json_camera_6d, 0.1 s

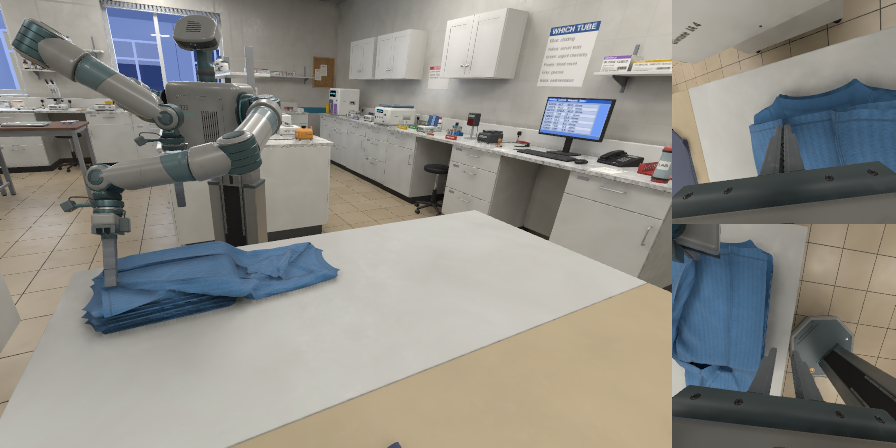R -497 -73 1048, -4 92 38, -42 -36 83, 28. L -562 144 817, 8 100 -5, -41 7 91, 3. Base. Camera 555, 4 -92 -38
{"right": {"position": [-0.497, -0.073, 1.048], "rotation": [-0.905, 0.127, -0.406, -0.423, -0.362, 0.831], "gripper": 0.028}, "left": {"position": [-0.562, 0.144, 0.817], "rotation": [-0.907, 0.051, -0.417, -0.413, 0.074, 0.908], "gripper": 0.003}, "base": [0.000, 0.000, 0.000]}

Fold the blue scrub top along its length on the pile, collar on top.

{"right": {"position": [-0.498, -0.073, 1.048], "rotation": [-0.905, 0.127, -0.406, -0.423, -0.362, 0.830], "gripper": 0.028}, "left": {"position": [-0.570, 0.143, 0.820], "rotation": [-0.908, 0.051, -0.417, -0.413, 0.074, 0.908], "gripper": 0.004}, "base": [0.000, 0.000, 0.000]}
